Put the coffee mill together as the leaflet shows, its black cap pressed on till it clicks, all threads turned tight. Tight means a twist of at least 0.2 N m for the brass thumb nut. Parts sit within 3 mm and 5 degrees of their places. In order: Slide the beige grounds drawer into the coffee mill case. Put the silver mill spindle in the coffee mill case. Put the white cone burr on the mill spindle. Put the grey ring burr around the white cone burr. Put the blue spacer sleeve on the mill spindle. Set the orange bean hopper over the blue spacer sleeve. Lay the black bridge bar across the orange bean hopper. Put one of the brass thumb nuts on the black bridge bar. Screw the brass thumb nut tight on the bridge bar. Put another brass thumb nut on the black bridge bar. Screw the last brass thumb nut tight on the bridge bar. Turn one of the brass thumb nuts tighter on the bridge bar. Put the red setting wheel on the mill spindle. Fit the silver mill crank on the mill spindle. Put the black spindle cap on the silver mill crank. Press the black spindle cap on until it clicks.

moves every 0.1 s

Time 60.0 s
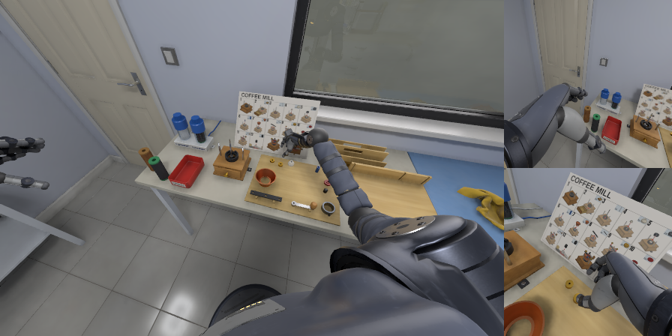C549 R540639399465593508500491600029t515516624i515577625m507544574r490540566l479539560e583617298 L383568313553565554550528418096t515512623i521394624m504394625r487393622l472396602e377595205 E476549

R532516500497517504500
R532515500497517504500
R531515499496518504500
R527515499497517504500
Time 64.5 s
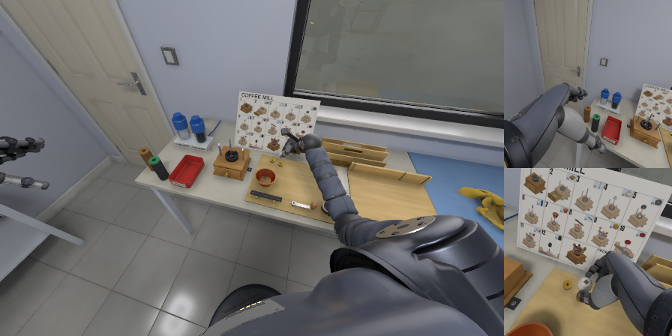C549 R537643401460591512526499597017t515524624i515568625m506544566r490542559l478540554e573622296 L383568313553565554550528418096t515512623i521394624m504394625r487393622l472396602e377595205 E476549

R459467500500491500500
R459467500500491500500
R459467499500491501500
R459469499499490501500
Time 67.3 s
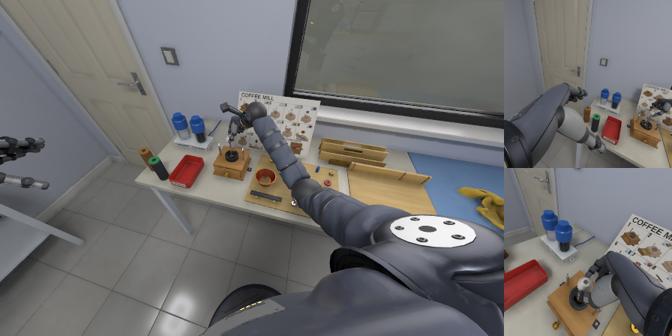C549 R476619400458590493483500599017t516524625i515568625m506544567r490542561l479540555e542609319 L383568313553565554550528418096t515512623i521394624m504394625r487393622l472396602e377595205 E476549

R500509500
R500514500
R500511500
R500506499
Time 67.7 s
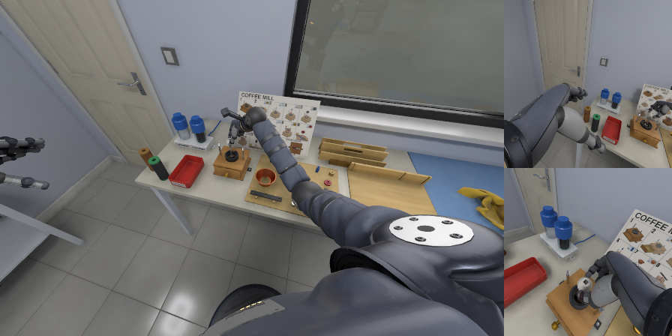C549 R476624400458590493483500599017t516524625i515568625m506544567r490542561l479540555e542610317 L383568313553565554550528418096t515512623i521394624m504394625r487393622l472396602e377595205 E476549

R500504499
R500503500
R500503500
R500504500
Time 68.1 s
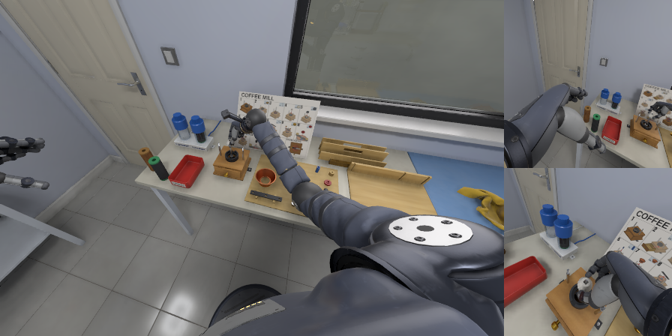C549 R476626400458590493483500599017t516524625i515568625m506544567r490542561l479540555e543611317 L383568313553565554550528418096t515512623i521394624m504394625r487393622l472396602e377595205 E476549

R500509500
R500515500
R500518500
R501518500
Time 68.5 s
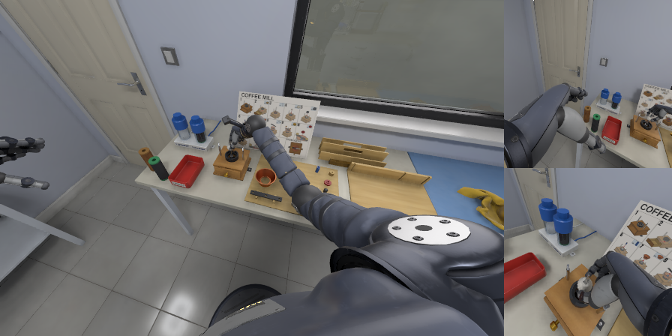C549 R476632400458591493483500599017t516524625i515568625m506544567r490542561l479540555e543612315 L383568313553565554550528418096t515512623i521394624m504394625r487393622l472396602e377595205 E476549

R501518500
R500517500
R500513499
R500507499
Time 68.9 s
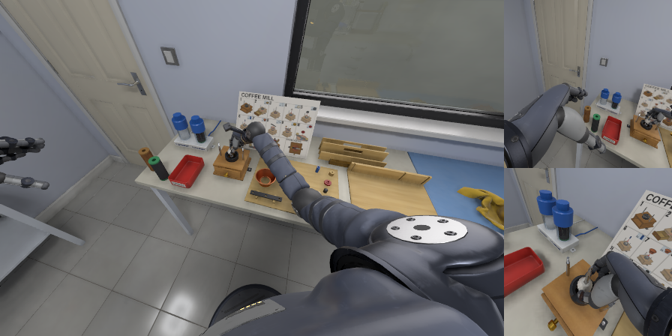C549 R476639400458590493483500599017t516524625i515568625m506544567r490542561l479540555e543614313 L383568313553565554550528418096t515512623i521394624m504394625r487393622l472396602e377595205 E476549

R500504500501497500500
R500503501501495500500
R501503500500502500500
R501503499500510500500e501503496
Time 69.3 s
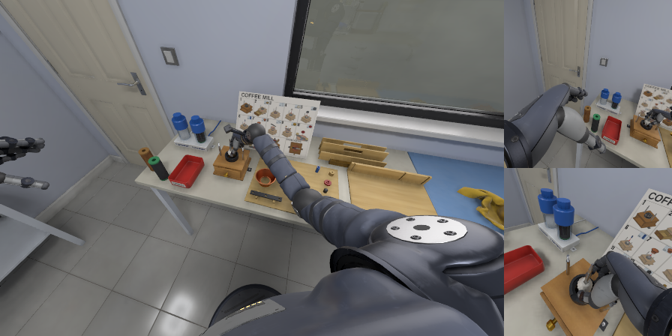C549 R476640400458590493484500599017t516524625i515568625m506544567r490542561l479540555e543614313 L383568313553565554550528418096t515512623i521394624m504394625r487393622l472396602e377595205 E476549

R500503499500502500500
R500503501500491500500
R500503501500495500500
R500503500500503500500
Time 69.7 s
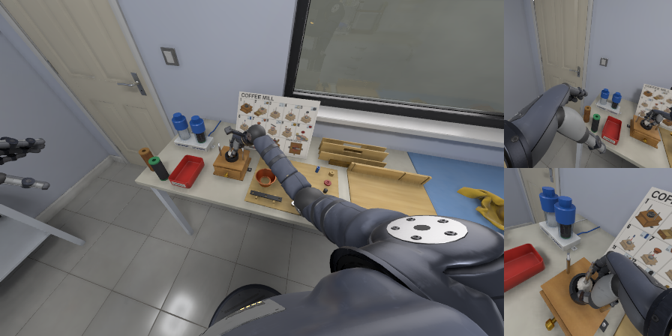C549 R476642400458591492481500598017t516524625i515568625m506544567r490542561l479540555e544613314 L383569313553565554550528418096t515512623i521394624m504394625r487393622l472396602e377595204 E476549

R500504499500504500500
R500503499
hold
hold
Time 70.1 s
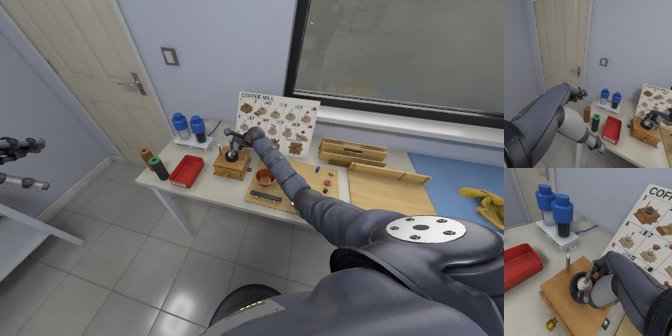C549 R476643400458591493483499599017t516524625i515568625m506544567r490542561l479540555e544614313 L383569313553565554550528418096t515512623i521394624m504394625r487393622l472396602e377595205 E476549

hold
Rt500502500i500498500
Rt500501500i500500501
Rt500499500i500502500
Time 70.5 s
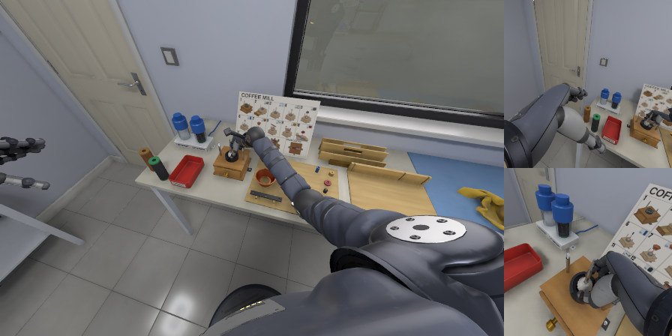C549 R476643400458591493483499599018t516524625i515569626m506544567r490542561l479540555e544614313 L383569313553565554550528418096t515512623i521394624m504394625r487393622l472396602e377595205 E476549

Rt500497500i500503500
Rt500496500m500500502r500500501l500500501
Rt500498500i500502500m500499503r500500502l500499502
Rm500499504l500499503
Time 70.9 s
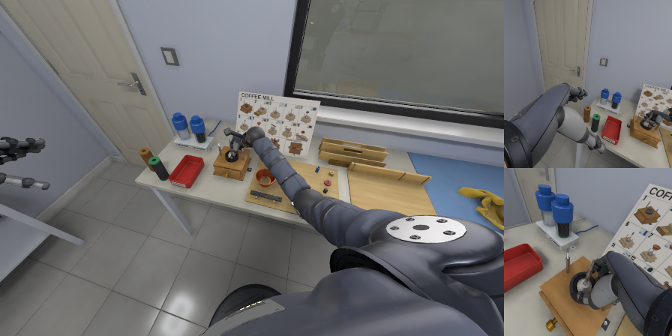C549 R476643400458591493483499599021t516522625i515572626m506544570r490541562l478540556e544614313 L383569313553565554550528418096t515512623i521394624m504394625r487393622l472396602e377595205 E476549

Rr500500502
Rm500500502r500500502
hold
Rt499499500r500499501
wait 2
R500484500
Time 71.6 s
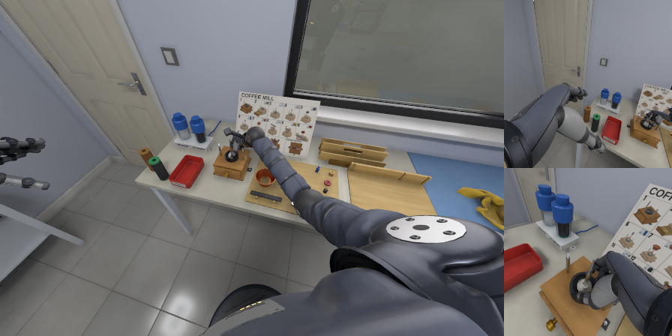C549 R476643400458591493483499599021t515522625i515572626m506543572r490541564l478539558e544614313 L383569313553565554550528418096t515512623i521394624m504394625r487393622l472396602e377595205 E476549

R500468500
R501461500m500500501r500500501l501500501
R501463499t500497500i500503500m500500502
R504464498t500489500i500511500
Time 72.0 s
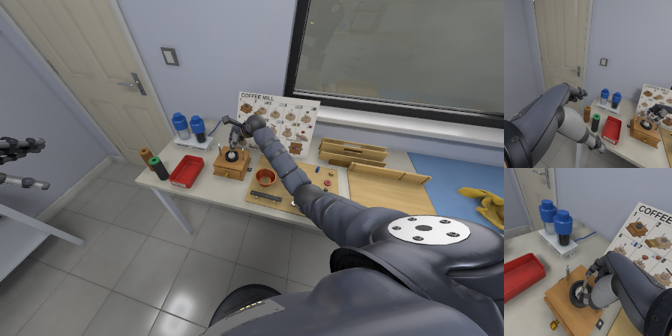C549 R476628400458591494483499599022t515520625i515573626m506543573r490540565l479539559e544611316 L383569313553565554550528418096t515512623i521394624m504394625r487393622l472396602e377595205 E476549

R511468495t500484500i500516500r500500501l500500501
R525483487500499500500
R539500479500498500500
R546510475499497500500
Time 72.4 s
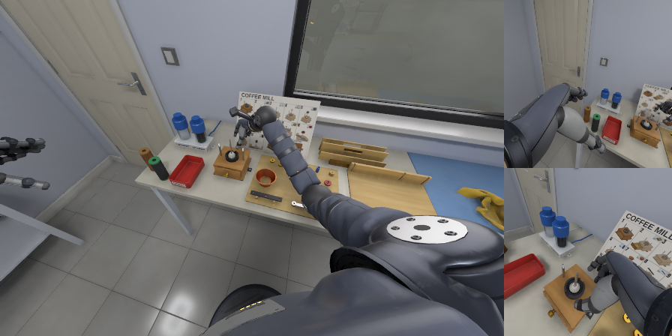C549 R486621394458591493482499598045t515505625i515588626m506543574r490540566l479539559e553613314 L383569313553565554550528418096t515512623i521394624m504394625r487393622l472396602e377595205 E476549

R546512475
R545513475499498500500
R544512476500497500500
R545512476500497500500
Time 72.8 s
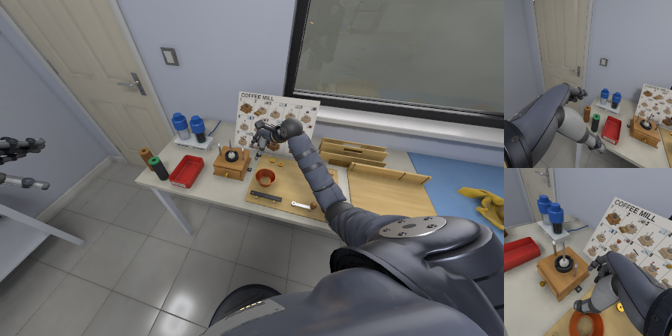C549 R506626383459591492479499598047t515504625i515589626m506543574r490540566l479539559e570619303 L383569313553565554550528418096t515512623i521394624m504394625r487393622l472396602e377595205 E476549

R545512475499498500500
R545512475499498500500
R545512476500497500500
R545512476
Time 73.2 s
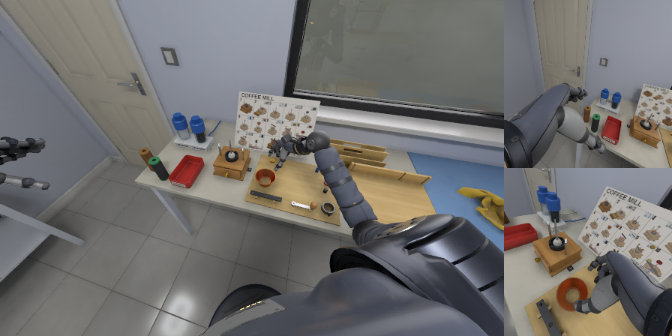C549 R526631373459591490476499597047t515504625i515589626m506543574r490540566l479539559e586620289 L383568313553565554550528418096t515512623i521394624m504394625r487393622l472396602e377595205 E476549

R545512476500498500500
R545512476499497500500
R545512476
R545512476500498499500
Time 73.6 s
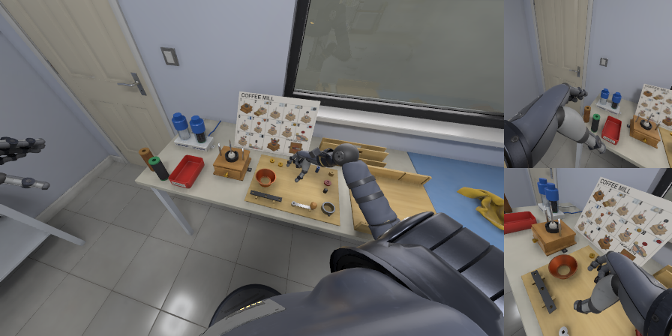C549 R546636362459590489473500596047t515504625i515589626m506543574r490540566l479539559e598618273 L383569313553565554550528418096t515512623i521394624m504394625r487393622l472396602e377595205 E476549

R544512475500497499500
R544512476
R544513476499498500500
R545513476499498500500
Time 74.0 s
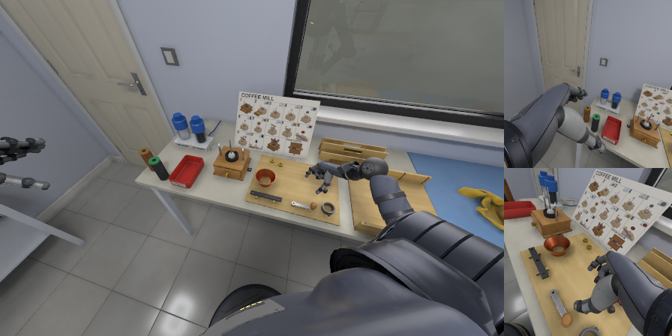C549 R565641351460591488470500595047t515504625i515589626m506543574r490540566l479539559e604615258 L383569313553565554550528418096t515512623i521394624m504394625r487393622l472396602e377595205 E476549

R545512476500498500500
R545512475500497500500
R542512477
R526514484
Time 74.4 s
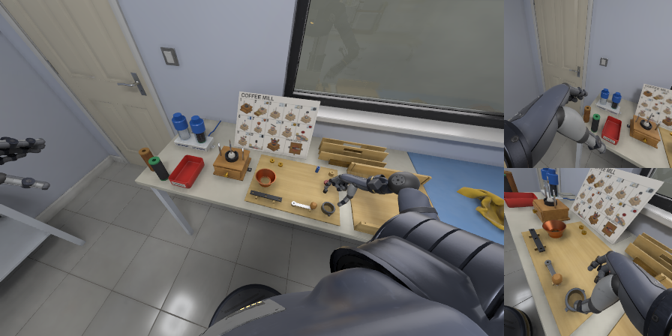C549 R585647341460591487467499594047t515504625i515589626m506543574r490540566l479539559e607612247 L383569313553565554550528418096t515512623i521394624m504394625r487393622l472396602e377595205 E476549

R508515490499499500500
R500511496
R500507499
R500503499
